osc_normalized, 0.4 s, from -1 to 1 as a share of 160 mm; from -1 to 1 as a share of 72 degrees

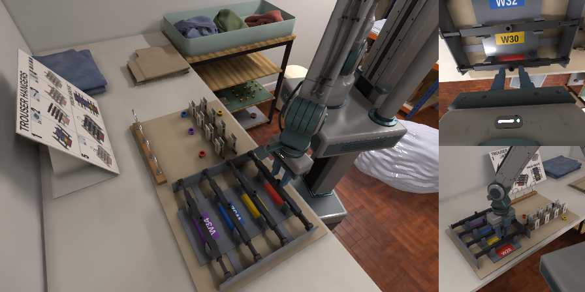R 348 307 111, 0 0 -100, 30 -95 0, 28. Base. Camera 602 630 647, -16 -64 -75, -98 20 4

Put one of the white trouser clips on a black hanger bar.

[0.147, -0.423, 0.208, -0.002, 0.004, 0.000, 0.12, 0.000, 0.000, 0.000]
